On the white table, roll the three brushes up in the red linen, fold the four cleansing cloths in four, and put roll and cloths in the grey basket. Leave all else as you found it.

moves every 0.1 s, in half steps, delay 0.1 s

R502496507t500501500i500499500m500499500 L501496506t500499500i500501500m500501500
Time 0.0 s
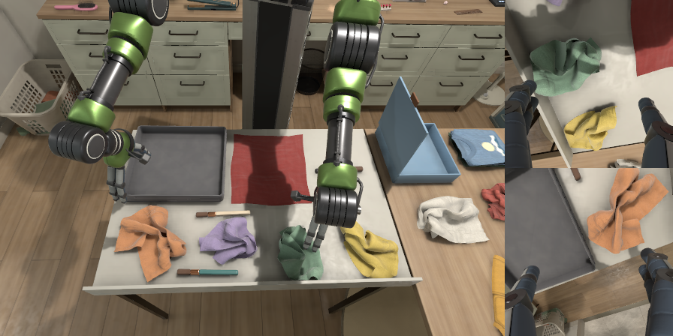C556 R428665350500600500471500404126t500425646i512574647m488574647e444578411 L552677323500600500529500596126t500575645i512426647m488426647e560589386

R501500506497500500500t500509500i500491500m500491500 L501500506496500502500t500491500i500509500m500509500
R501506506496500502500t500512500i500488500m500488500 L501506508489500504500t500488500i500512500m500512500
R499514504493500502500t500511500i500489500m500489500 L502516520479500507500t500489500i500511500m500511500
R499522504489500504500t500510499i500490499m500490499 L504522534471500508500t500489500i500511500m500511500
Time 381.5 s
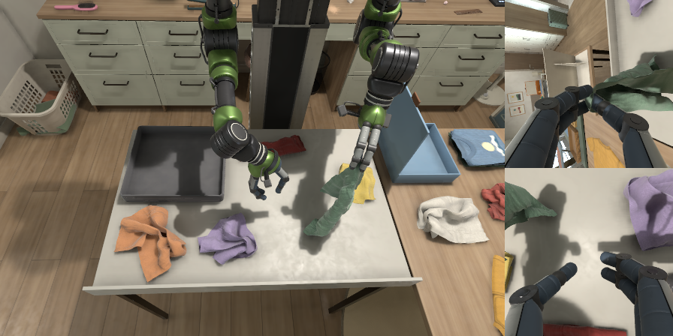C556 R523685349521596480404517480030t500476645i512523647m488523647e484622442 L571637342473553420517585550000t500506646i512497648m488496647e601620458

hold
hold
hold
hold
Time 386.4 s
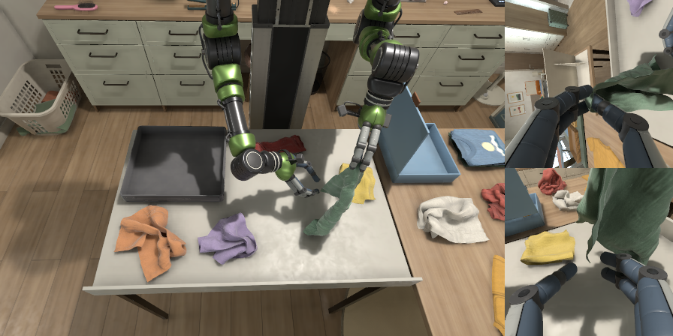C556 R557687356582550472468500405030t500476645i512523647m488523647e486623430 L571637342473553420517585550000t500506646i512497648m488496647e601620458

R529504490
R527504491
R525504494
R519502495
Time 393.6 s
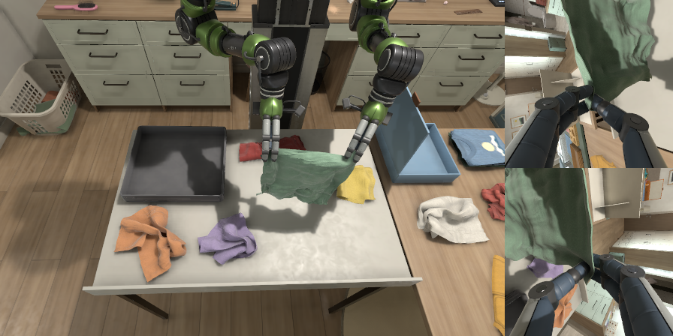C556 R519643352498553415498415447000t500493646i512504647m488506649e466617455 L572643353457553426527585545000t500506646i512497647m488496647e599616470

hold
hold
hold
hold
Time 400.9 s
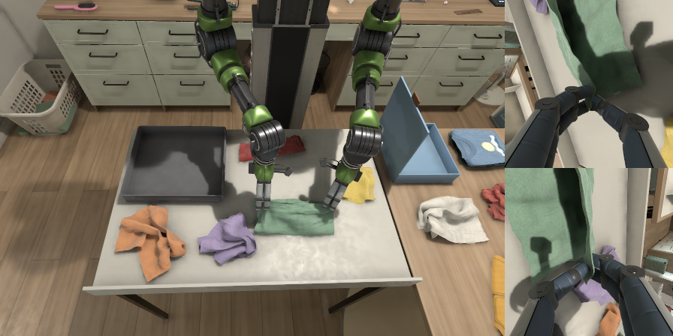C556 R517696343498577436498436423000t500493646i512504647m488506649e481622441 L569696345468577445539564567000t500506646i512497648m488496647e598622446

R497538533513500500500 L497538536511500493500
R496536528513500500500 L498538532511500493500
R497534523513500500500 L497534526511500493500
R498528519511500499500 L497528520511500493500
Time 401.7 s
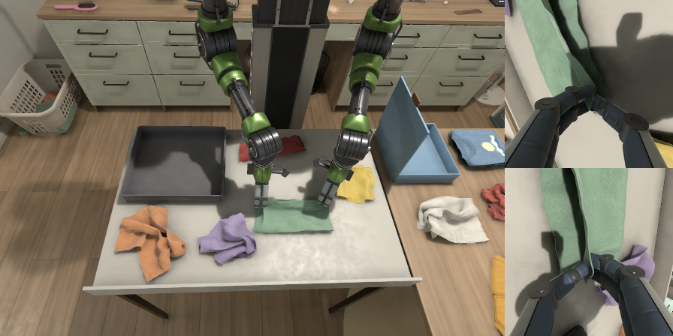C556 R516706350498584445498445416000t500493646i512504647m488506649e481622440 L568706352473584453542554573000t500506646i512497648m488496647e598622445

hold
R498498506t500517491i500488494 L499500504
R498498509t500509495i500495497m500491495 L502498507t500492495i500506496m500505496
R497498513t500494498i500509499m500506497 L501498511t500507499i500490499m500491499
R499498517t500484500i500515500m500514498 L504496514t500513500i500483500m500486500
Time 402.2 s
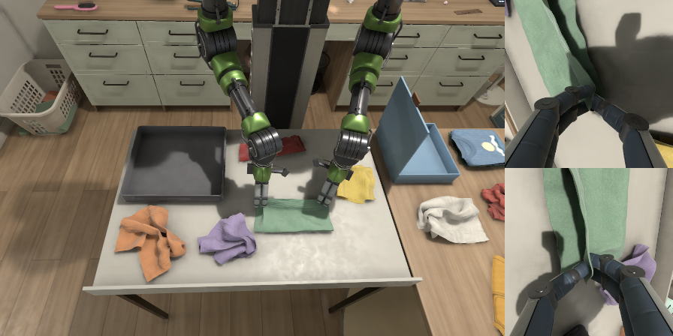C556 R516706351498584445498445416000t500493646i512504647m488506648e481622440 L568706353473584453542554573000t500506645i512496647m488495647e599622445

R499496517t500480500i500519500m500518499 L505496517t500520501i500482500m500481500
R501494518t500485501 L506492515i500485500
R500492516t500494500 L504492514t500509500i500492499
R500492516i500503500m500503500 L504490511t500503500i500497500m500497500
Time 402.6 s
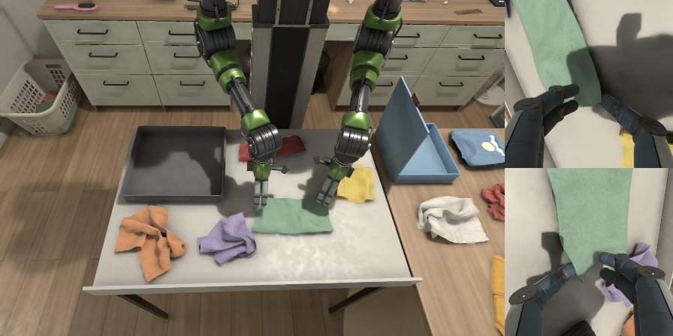C556 R516706354498584445498445416031t500475645i512523646m488523647e480622443 L569705355473584453542554573031t500525646i512477647m488477646e599622448

R500492510 L504492508
R499494507
L502496504
hold
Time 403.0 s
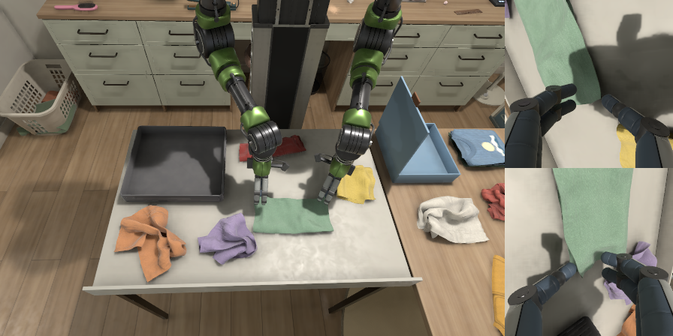C556 R516705355498584445498445416032t500475645i512524646m488524647e479622444 L570704356473584453542554573032t500526646i512476647m488476646e600622449

R500498503
hold
hold
hold
R499496507 L502496507
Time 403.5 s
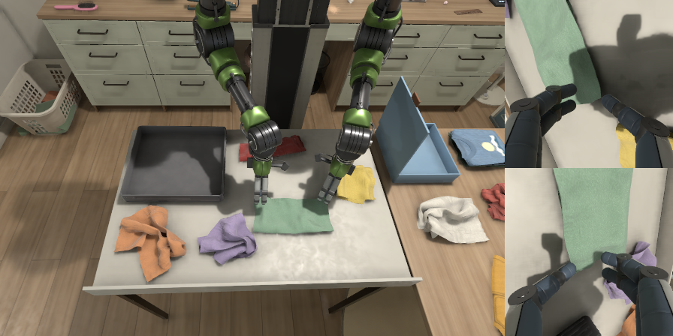C556 R516704355498584445498445416032t500475645i512524646m488524647e479622444 L570704356473584453542554573032t500526646i512476647m488476646e600621449

R499492514 L504492511
R498484522 L508484519
R500478526 L510478523
R500470526 L510472523
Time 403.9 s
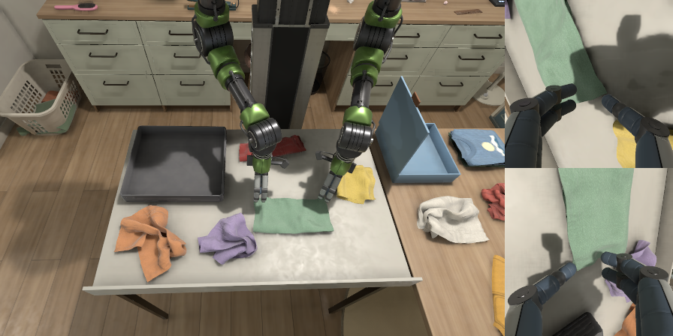C556 R516703357498584446498445416032t500475645i512524646m488524647e478621445 L571703358473584453542554573032t500526646i512476647m488476646e600621450

R500468523 L509468520
R499466520 L507464513
R500464516 L505462509
R499464514 L504462508
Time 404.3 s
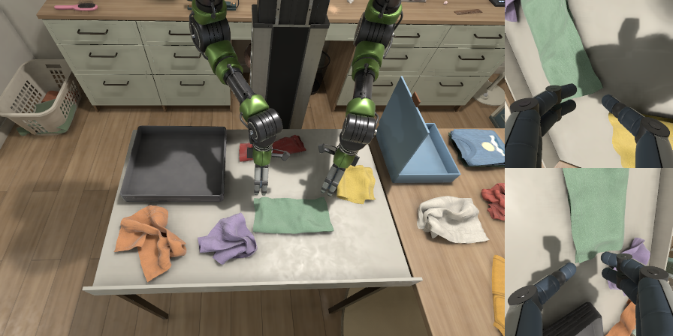C556 R516698361498584445498445416032t500475645i512524646m488524647e476620449 L572698361473584453542554573032t500526646i512476647m488476646e601620455

R498464512 L503462505
R498464509 L502464504
R499466507 L502468504
R499472504 L500474503
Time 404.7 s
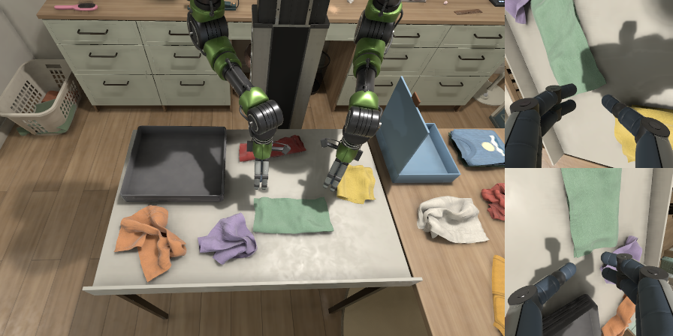C556 R516691362498584445498445416032t500475645i512524646m488524647e474620452 L573691362473584453542554573032t500526646i512476647m488476646e602620457

R500480503 L500480503
hold
hold
hold
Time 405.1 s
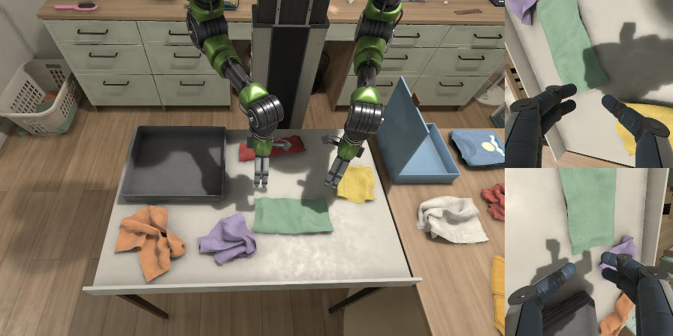C556 R516689363498584446498445416032t500475645i512524646m488524647e473619452 L573689362473584453542554573032t500526646i512476647m488476646e602620458

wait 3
R500500500
hold
hold
R491498498500502497500 L494498498503494502500t500503500i500497500m500497500
R482494496499506494500 L487496494508486503500
R469492494499510492500 L476496491513478506500t500502500
R463488491499514489500 L470494489515472507500
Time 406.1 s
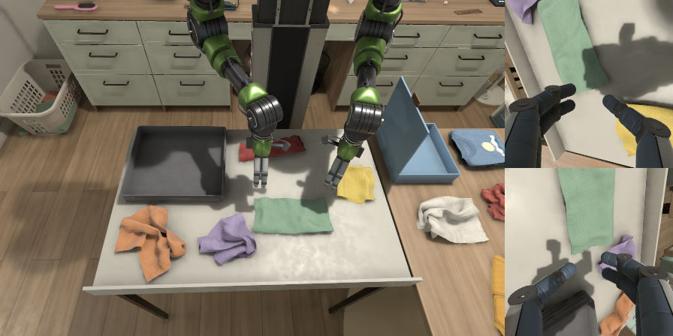C556 R515689362499584445496445416032t500475645i512524646m488524647e474619453 L572689362474585453540553574036t500527646i512474647m488474646e602620457

R456488491499516489500 L464494487517468508500
R455488490497518488500 L464494487518464509500
R453488491497518488500 L463496486519464508500
R456488491497518488500 L464496487519464508500
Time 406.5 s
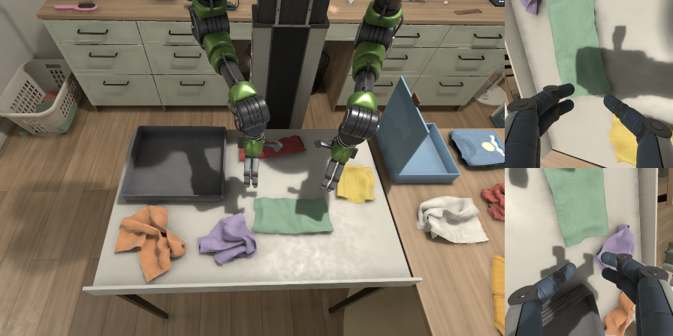C556 R507687360500583445484445418032t500475645i512524646m488524647e477618458 L566688359479588458522547586038t500528646i512473647m488473646e600621449

R457490489498518486500 L463496486519464508500
R459492490498518486500 L463496486517464508500
R462492490497518485500 L461498485517464508500
R463494491497518485500 L461498485517464508500
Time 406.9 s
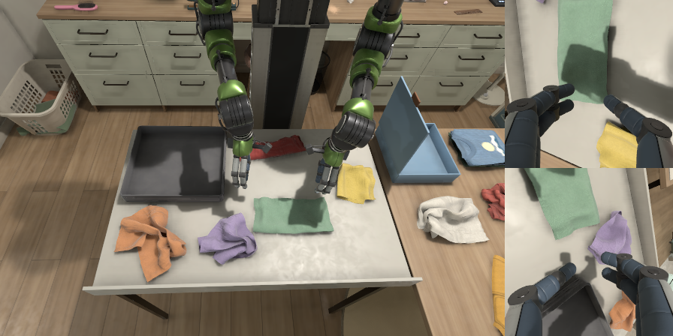C556 R501686358501583444473446420032t500475645i512524646m488524647e480618459 L561687357483591462504539592038t500528646i512473647m488473646e598622443

R466494491497518485500 L461498485515462507500
R468498492498518486500 L462498487515462507500
R471498492498518486500 L460498486513462506500
R472500493498518486500 L459498488513462506500
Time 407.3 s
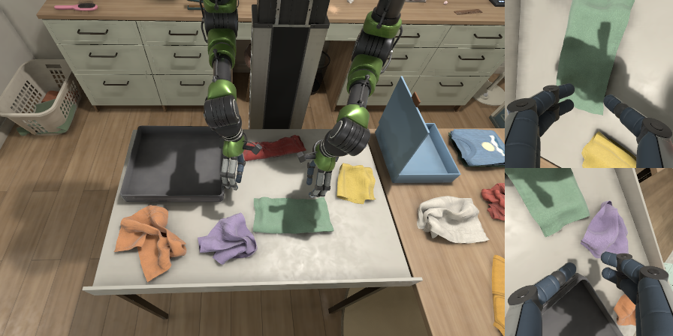C556 R496685357502582443461448424032t500475645i512524646m488524647e484618461 L555687354487594467483530594038t500528646i512473647m488473646e596623436

R475500493498518486500 L460498486513462506500
R477500494498518486500 L462500487513462506500
R478502493497516485500 L462502487512462504500
R479502494497516485500 L463502489512460504500
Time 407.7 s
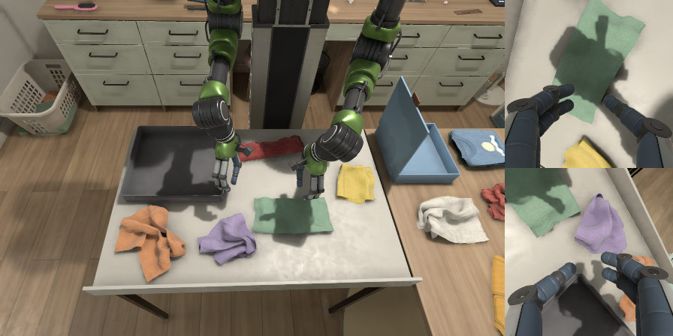C556 R491685355503581442448452430032t500475645i512524646m488524647e489618460 L548688352491596473460521589038t500528646i512473647m488473646e593622430

R479502494497518485500 L462502487512460504500
R479502494498518486500 L463502489512460504500
R481502495498518486500 L463504489512462504500
R481502495498516486500 L463504489512462504500
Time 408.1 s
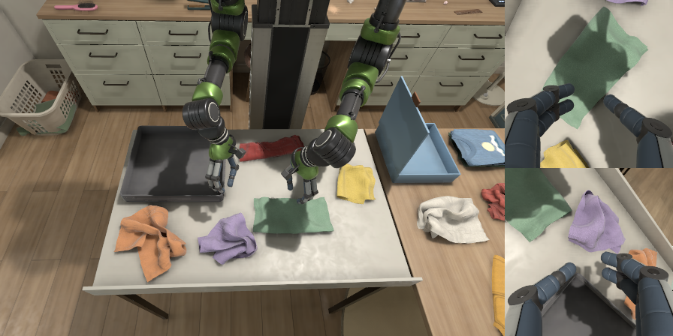C556 R487685354504580441437456436032t500475645i512524646m488524647e491618459 L541688350495597478440515579038t500528646i512473647m488473646e591622425

R482504496497516485500 L463506489510462503500
R484504495497516485500 L466506488510460503500
R484504495497516485500 L466508491510460503500
R484502495498516483500 L467506489510460503500
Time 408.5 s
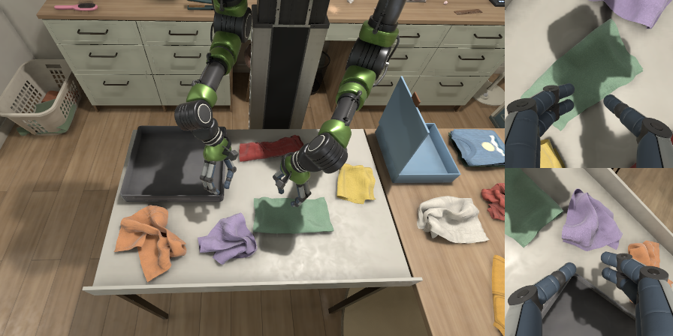C556 R485686353506579439429460442032t500475645i512524646m488524647e493618458 L536689348497598483426510567038t500528646i512473647m488473646e589621422

R484502495498516483500 L467508489510460503500
R484504495498516483500 L467508489510460503500
R485504496500516484500 L467510489510460503500
R485504496500516484500 L471510492509462502500
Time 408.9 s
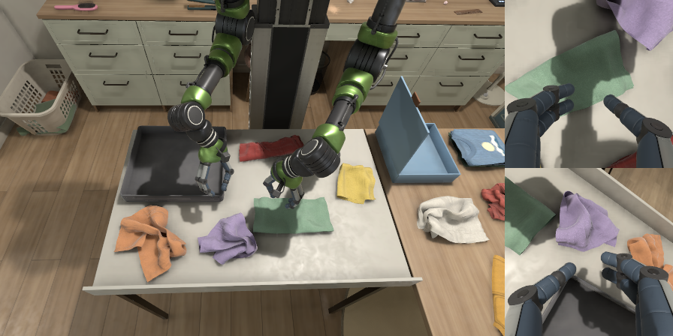C556 R482687351508578438420468450032t500475645i512524646m488524647e495619455 L530691346499599489411504546038t500528646i512473647m488473646e586621418

R485504496501514483500 L473512492509460502500
R487504494499514482500 L473512492509460502500
R487504494499512482500 L475516493509460502500
R487504494499512482500 L477520494508460503500
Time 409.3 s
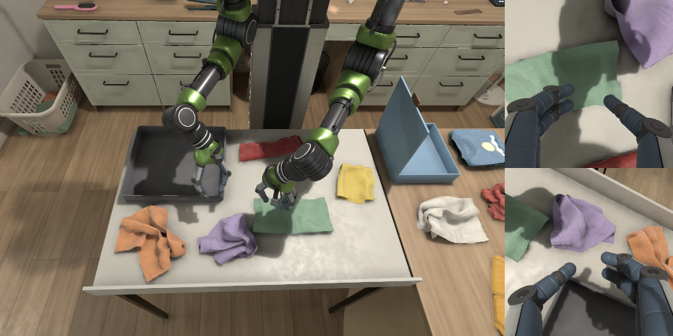C556 R480688351510577437414475456032t500475645i512524646m488524647e496619453 L526693344500600494404502528038t500528646i512473647m488473646e585620416

R488504496501512480500 L479528494506460502500
R488504498501510480500 L479534494506462502500
R490504497501508480500 L485546496504470501500
R491504498499506482500 L491556498
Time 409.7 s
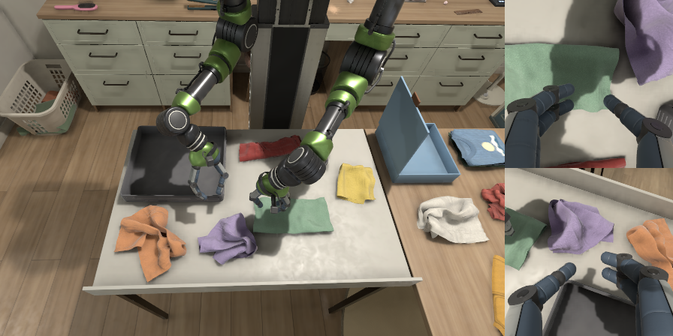C556 R477689349515576437409486462032t500475645i512524646m488524647e496620449 L522698343500600499400500503038t500528646i512473647m488473646e582619414

R494502498500506484500 L497552500502490501500
R496502499500504490500 L499542502
hold
hold
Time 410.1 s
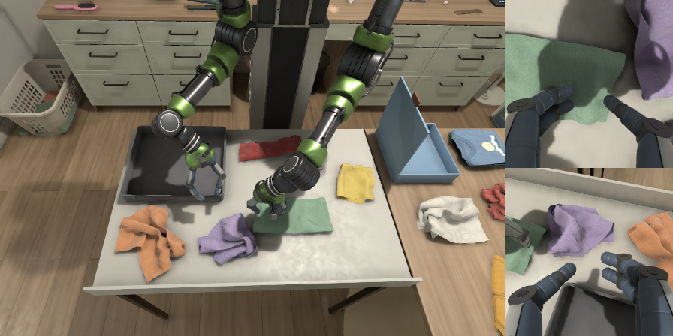C556 R476689349519575436407494465032t500475645i512524646m488524647e496621446 L521706343500600501400500497038t500528646i512473647m488473646e581618411

L502502501
hold
hold
hold
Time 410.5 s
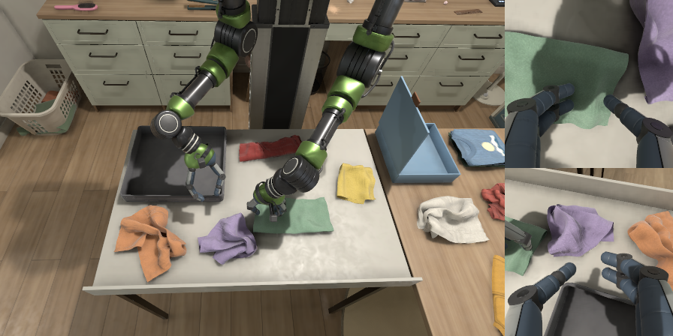C556 R476689349519575436407494465032t500475645i512524646m488524647e496621446 L521707343500600501400500497038t500528646i512473647m488473646e581618411

L502502501
L502508501498500499500
L502514501
L502518501
L502518501
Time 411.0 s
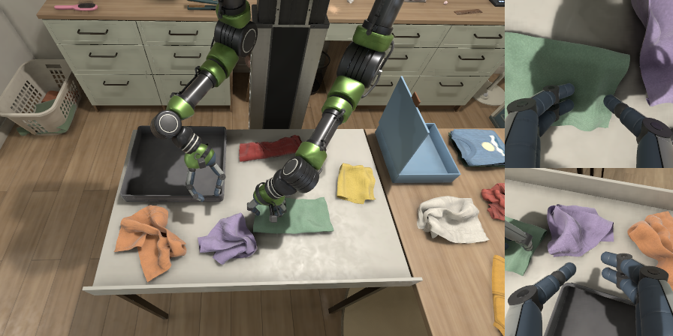C556 R476689349519575436407494465032t500475645i512524646m488524647e496621446 L521709343500600500400500497038t500528646i512473647m488473646e580618410

L502514504
L502512504
hold
L505510504t500501500
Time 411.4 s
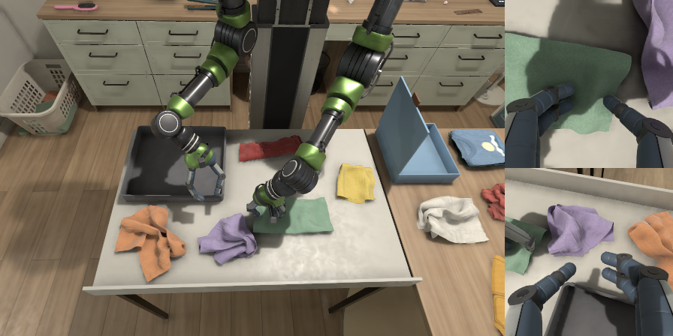C556 R476689349519574436407494465032t500475645i512524646m488524647e496621446 L521710342500600500400500497037t500527645i512473647m488473646e580617410

hold
Lt500502501
hold
L502508504500502500500
Lm500500501
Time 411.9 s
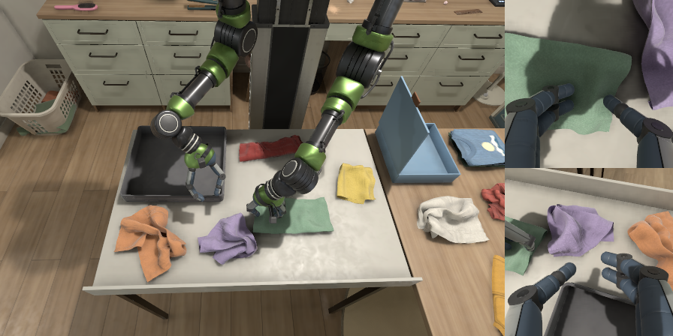C556 R476689349519574436407494465032t500475645i512524646m488524647e496621446 L521710342500600500400500497037t500527645i512473646m488473646e580618410

Lt500502501
hold
Lt500497500i500504500m500504500
Lt500496500i500505500m500505500
L505506504t500495500
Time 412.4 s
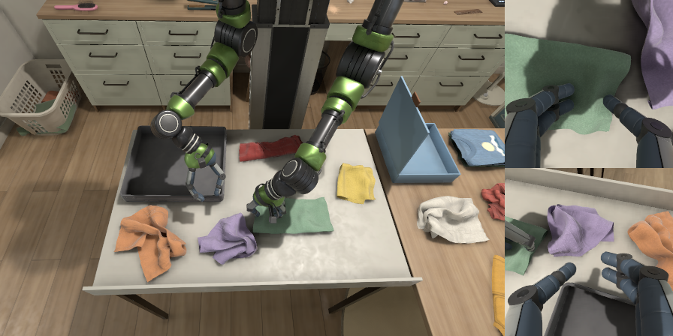C556 R476689349519574436407494465032t500475645i512524646m488524647e496621446 L521710342500600499400500498035t500527645i512474647m488474647e580618410

Li500505500m500505500
Lt500496500i500505500m500505500
L503506505t500496500i500505500m500505500
Lt500496500i500505500m500505500
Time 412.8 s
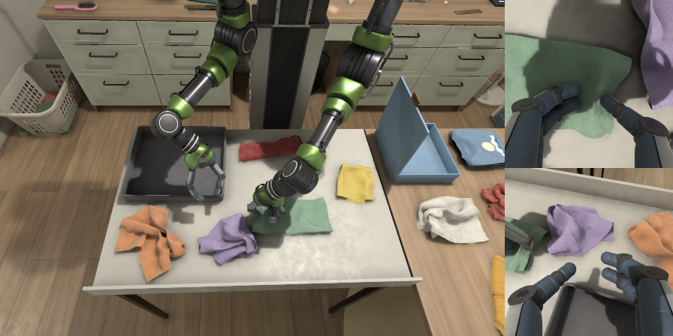C556 R476689349519575436407494465032t500475645i512524646m488524647e496621446 L521710342500600499400500498026t500522645i512479647m488480646e580618410

L503504505t500496500i500505500m500505500
Lt500496500i500505500m500504500
L503506505t500496500i500505500m500504500
Lt500496500i500505500m500505500
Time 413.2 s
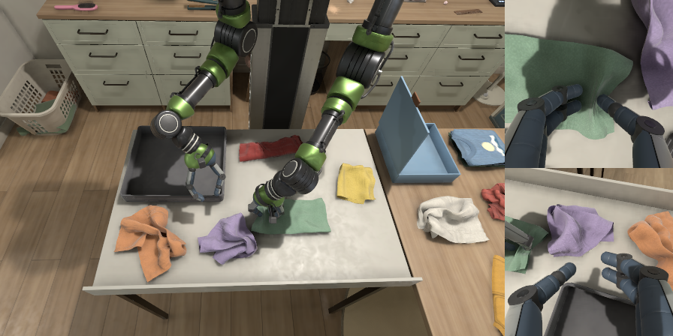C556 R476689349519575436407494465032t500475645i512524646m488524647e496621446 L521710342500600499400500498017t500518645i512485647m488484646e580618410

Lt500496500i500505500
Lt500496500i500505500m500505500
Li500505500m500505500
Lt500496500i500505500m500505500
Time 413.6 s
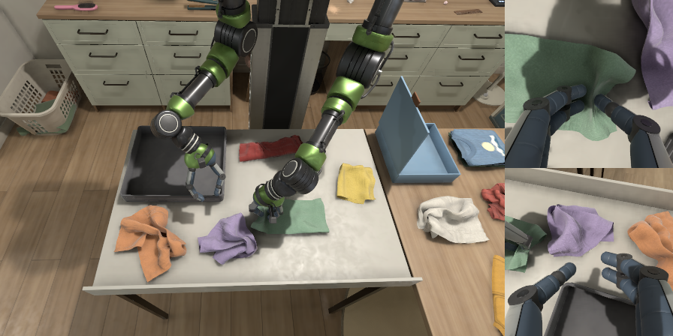C556 R476689349519575436407494465032t500475645i512524646m488524647e496621446 L521709342500600499400500498009t500515645i512489647m488488647e580618410

Lt500501501i500506500m500505500
L503506505t500501500i500506499m500506499
L503506505i500507499m500506499
Li500505499m500506500
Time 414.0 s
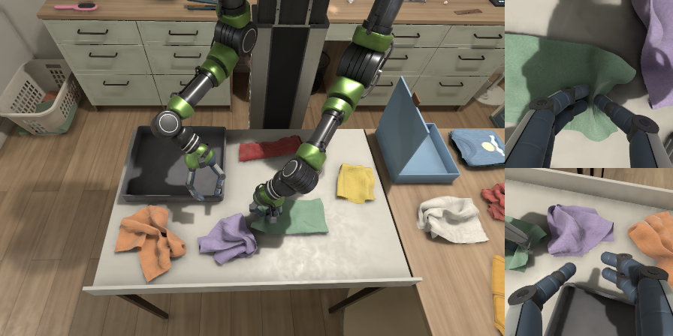C556 R476689349519575436407494465032t500475645i512524646m488524647e496621446 L521709342500600499400500498006t500515645i512492647m488492647e580618410

Li500502499m500506500
L501504506i500501499m500506499
Lt500494498i500505498m500505497
Lt500489495i500509496m500508495
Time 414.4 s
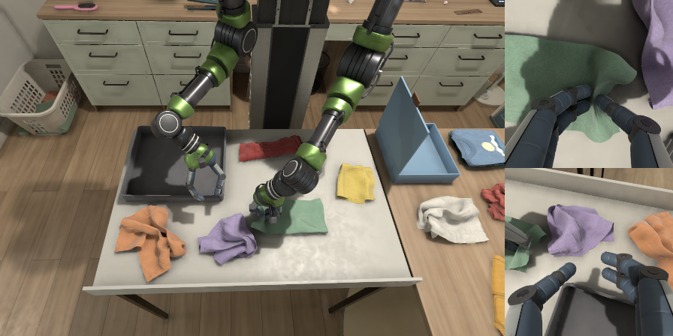C556 R476689349519575436407494465032t500475645i512524646m488524647e496621446 L521709342500600499400500498004t500516646i512495647m488496647e580618410

Lt500484494i500513495m500511494
L502504504t500487494
hold
L502506504t500488495i500509495
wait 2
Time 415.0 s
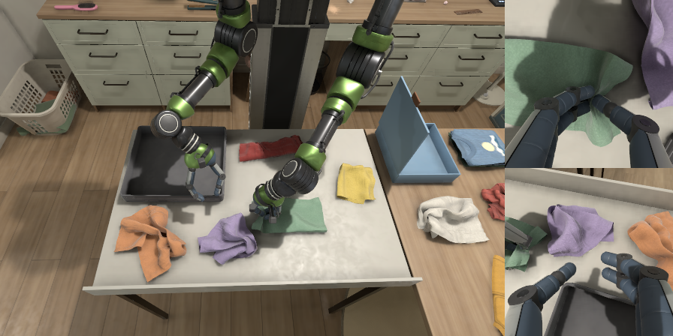C556 R476689349519575436407494465032t500475645i512524646m488524647e496621446 L521710342500600500400500498000t500513644i512498646m488497646e580618410

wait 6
L503504505
hold
hold
L502506504
hold
hold
hold
L503488502498500499500
L506476505
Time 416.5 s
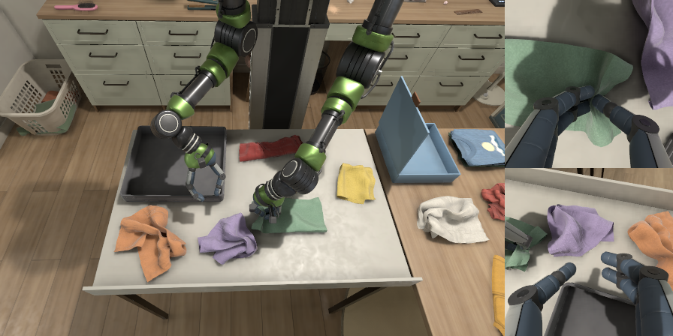C556 R476689349519575436407494465032t500475645i512524646m488524647e496621446 L521710342500600500400500498000t500513644i512498646m488497646e580618410

L510454503496498499500
L513438503494498501500
R502498504 L517426501493498499500
L521424499493500499500
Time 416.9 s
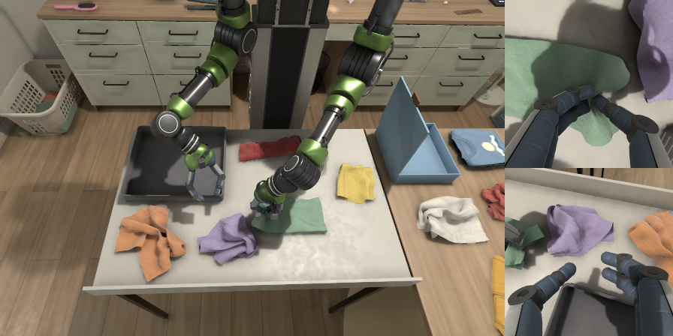C556 R476689349519575436407494465032t500475645i512524646m488524647e496621446 L522704342500600498400500497000t500512644i512498645m488497646e582619414

L525424497493500499500
L529424495493500499500
L532428495491500498500
L536430493490500500500
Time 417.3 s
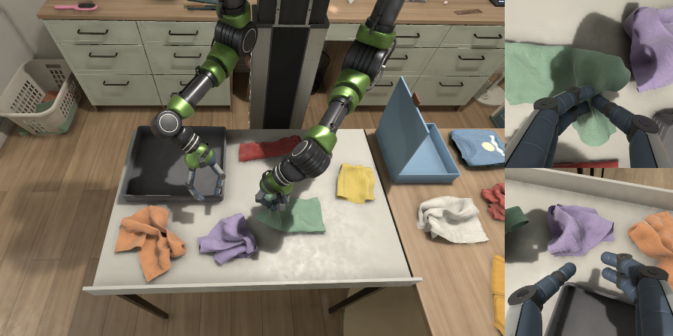C556 R476689349519575436407494465032t500475645i512524646m488524647e496621446 L525692342500600494400500497000t500512644i512498645m488497646e586621419

L539432493490500500500
L542432490490500500500
L544434489488500498500
L547438489488500498500
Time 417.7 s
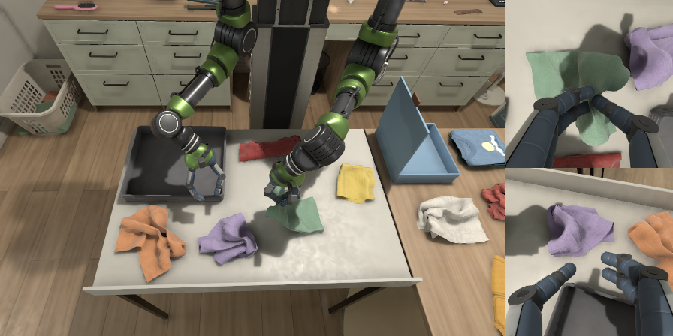C556 R476689349519575436407494465032t500475645i512524646m488524647e496621446 L531680340500599488400500497000t500512644i512498645m488497646e590622424

L550442489488500498500
L552442485490500500500
L557446486490500500500
L560448486490500500500
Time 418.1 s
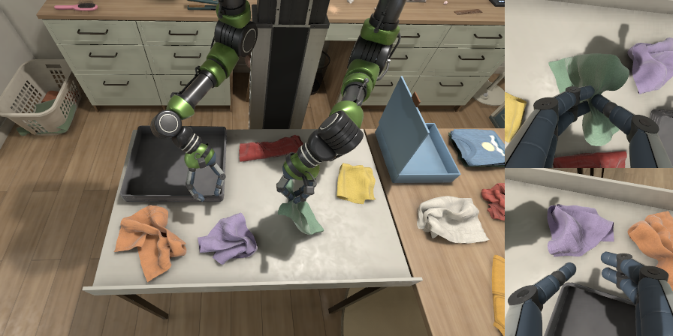C556 R476689349519575436407494465032t500475645i512524646m488524647e496621446 L539671338501598482400500497000t500512644i512498645m488497646e592622427

L561452484488500498500
L562454486488500498500
L564458484488500498500
L566462484490500500500
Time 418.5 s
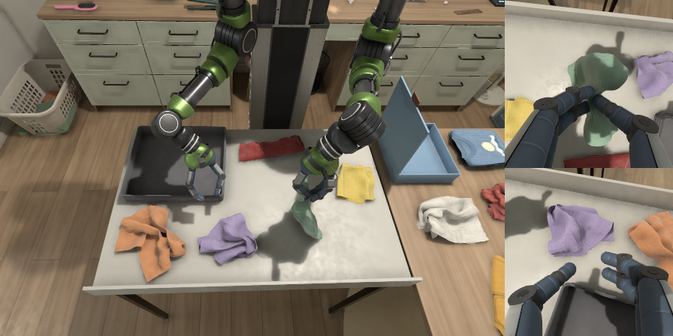C556 R476689349519575436407494465032t500475645i512524646m488524647e496621446 L550662335501597475400500497000t500512644i512498645m488497646e594622430

L568464482490500500500
L569468481490500500500
L565472483491500498500
L561476484491500498500
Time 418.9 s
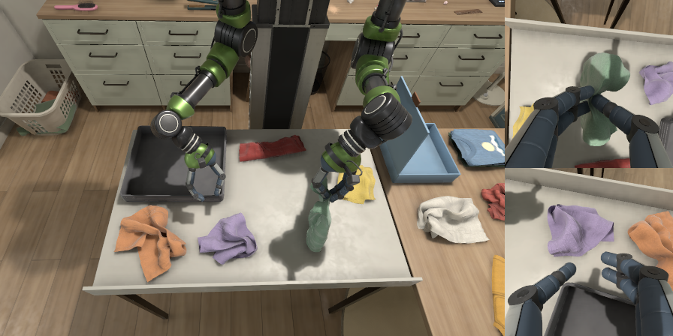C556 R476689349519575436407494465032t500475645i512524646m488524647e496621446 L561656331501595470400500497000t500512644i512498645m488497646e595622431

L550482489
L537486491496498499500
L522492497
hold
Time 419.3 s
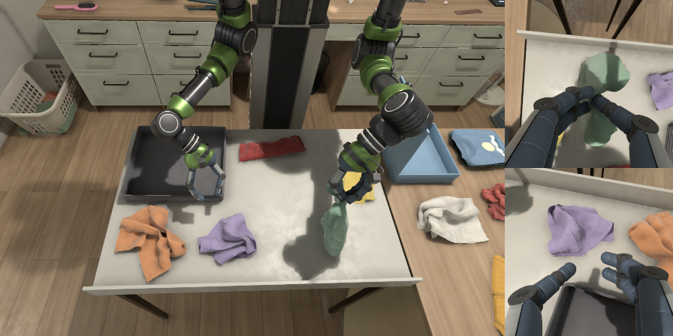C556 R476689349519575436407494465032t500475645i512524646m488524647e496621446 L569653329501594467400500497000t500512644i512498645m488497646e595622431

L503498502498500499500
hold
hold
hold
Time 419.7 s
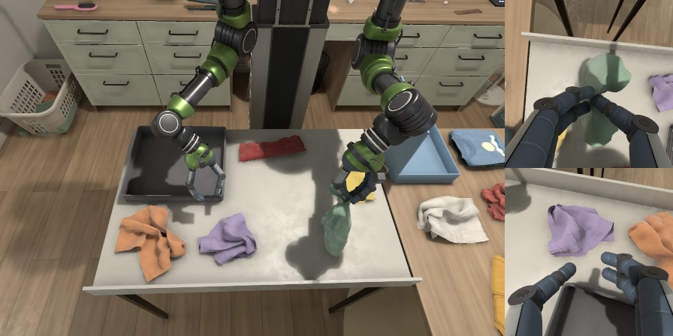C556 R476689349519575436407494465032t500475645i512524646m488524647e496621446 L570653329502594466400501497000t500512644i512498645m488497646e595622431

hold
hold
hold
hold
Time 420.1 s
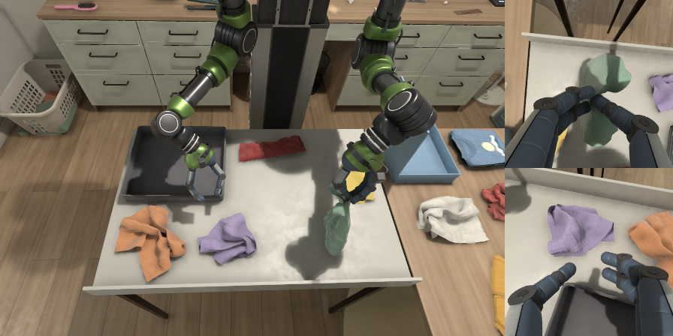C556 R476689349519575436407494465032t500475645i512524646m488524647e496621446 L570653329502594466400501497000t500512644i512498645m488497646e595622431

hold
hold
hold
hold
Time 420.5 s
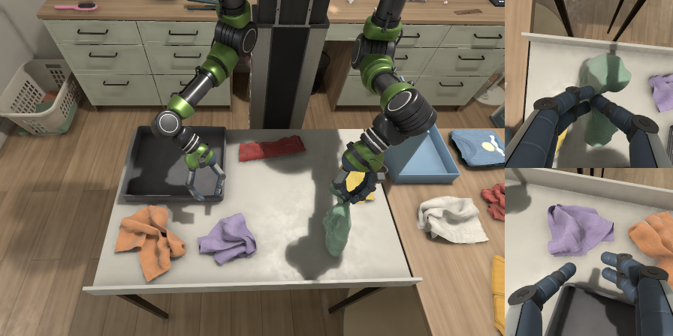C556 R476689349519575436407494465032t500475645i512524646m488524647e496621446 L570653329502594466400501497000t500512644i512498645m488497646e595622431

hold
hold
hold
hold
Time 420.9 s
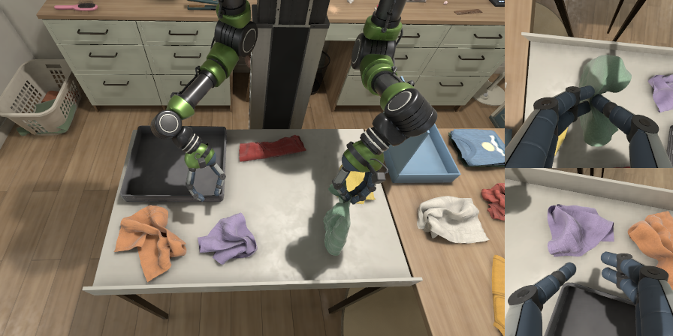C556 R476689349519575436407494465032t500475645i512524646m488524647e496621446 L570653329502594466400501497000t500512644i512498645m488497646e595622431

hold
hold
hold
L507506498499500502500
